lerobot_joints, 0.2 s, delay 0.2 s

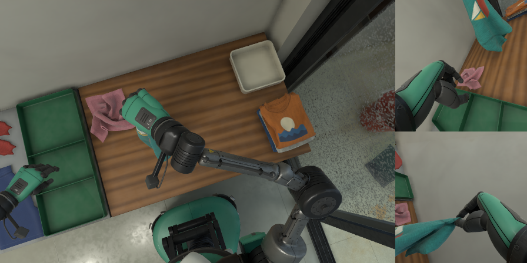R joints 145 32 -94 87 90 -57 17, 579 -21 525, 53 0 -85, 64 65 40, 0, tips 16 39 126, 17 52 126, 6 45 63, -10 43 56, -22 42 51. L joints 106 84 -82 95 126 -64 -43, 520 347 270, 16 -21 -96, -62 74 -26, 16, tips 15 -25 124, 15 -69 125, 6 -43 75, -9 -40 66, -21 -39 59. Torso joints 205. Base. Camera 369 -104 1164, 16 -5 -99, -32 -95 0
{"right_j1.pos": 144.6, "right_j2.pos": 32.2, "right_j3.pos": -94.5, "right_j4.pos": 87.3, "right_j5.pos": 90.3, "right_j6.pos": -56.9, "right_j7.pos": 17.0, "right_grip.pos": 0, "right_thumb_x.pos": 15.6, "right_thumb_y.pos": 38.5, "right_thumb_z.pos": 125.6, "right_index_x.pos": 16.8, "right_index_y.pos": 52.3, "right_index_z.pos": 125.9, "right_middle_x.pos": 6.2, "right_middle_y.pos": 44.9, "right_middle_z.pos": 62.9, "right_ring_x.pos": -10.0, "right_ring_y.pos": 42.6, "right_ring_z.pos": 56.0, "right_little_x.pos": -21.9, "right_little_y.pos": 41.8, "right_little_z.pos": 51.0, "left_j1.pos": 105.8, "left_j2.pos": 84.1, "left_j3.pos": -81.6, "left_j4.pos": 95.2, "left_j5.pos": 126.0, "left_j6.pos": -63.6, "left_j7.pos": -42.7, "left_grip.pos": 17, "left_thumb_x.pos": 14.6, "left_thumb_y.pos": -24.6, "left_thumb_z.pos": 124.3, "left_index_x.pos": 15.0, "left_index_y.pos": -68.8, "left_index_z.pos": 125.4, "left_middle_x.pos": 6.4, "left_middle_y.pos": -43.2, "left_middle_z.pos": 74.5, "left_ring_x.pos": -9.5, "left_ring_y.pos": -40.2, "left_ring_z.pos": 66.1, "left_little_x.pos": -21.4, "left_little_y.pos": -39.4, "left_little_z.pos": 59.4, "t1.pos": 204.6, "forward.pos": 0.0, "left.pos": 0.0, "turn_left.pos": 0.0}

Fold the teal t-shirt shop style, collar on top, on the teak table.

{"right_j1.pos": 146.3, "right_j2.pos": 32.6, "right_j3.pos": -95.0, "right_j4.pos": 85.6, "right_j5.pos": 90.5, "right_j6.pos": -56.6, "right_j7.pos": 15.7, "right_grip.pos": 0, "right_thumb_x.pos": 17.1, "right_thumb_y.pos": 63.0, "right_thumb_z.pos": 115.7, "right_index_x.pos": 20.6, "right_index_y.pos": 29.2, "right_index_z.pos": 116.1, "right_middle_x.pos": 6.2, "right_middle_y.pos": 45.0, "right_middle_z.pos": 62.8, "right_ring_x.pos": -10.1, "right_ring_y.pos": 42.9, "right_ring_z.pos": 55.9, "right_little_x.pos": -21.3, "right_little_y.pos": 41.2, "right_little_z.pos": 51.1, "left_j1.pos": 105.6, "left_j2.pos": 84.0, "left_j3.pos": -81.7, "left_j4.pos": 95.1, "left_j5.pos": 126.0, "left_j6.pos": -63.4, "left_j7.pos": -42.8, "left_grip.pos": 17, "left_thumb_x.pos": 14.7, "left_thumb_y.pos": -24.4, "left_thumb_z.pos": 124.3, "left_index_x.pos": 14.8, "left_index_y.pos": -69.0, "left_index_z.pos": 125.4, "left_middle_x.pos": 6.3, "left_middle_y.pos": -43.1, "left_middle_z.pos": 74.5, "left_ring_x.pos": -9.5, "left_ring_y.pos": -40.2, "left_ring_z.pos": 66.3, "left_little_x.pos": -21.1, "left_little_y.pos": -39.5, "left_little_z.pos": 58.7, "t1.pos": 205.8, "forward.pos": 0.0, "left.pos": 0.0, "turn_left.pos": 0.0}
